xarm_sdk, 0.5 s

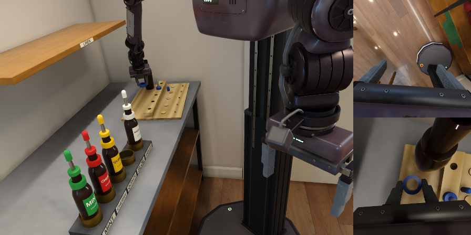R -6 -778 73, -21 -35 -91, -86 52 0, 40. L 336 364 297, 0 0 -100, 0 -100 0, 110. Base. Camera 670 523 637, -49 -72 -49, -79 61 -11
right.set_servo_cartesian([-6.4, -778.4, 72.9, -180.0, -24.0, -121.0])
right.set_gripper_position(312)
left.set_servo_cartesian([336.3, 364.0, 296.9, -180.0, 0.1, 0.0])
left.set_gripper_position(850)
base.move(0.0, 0.0, 0.0)

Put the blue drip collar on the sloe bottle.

right.set_servo_cartesian([-16.0, -780.6, 206.7, -180.0, -27.8, -121.0])
right.set_gripper_position(7)
left.set_servo_cartesian([335.8, 364.7, 296.9, -180.0, 0.2, 0.0])
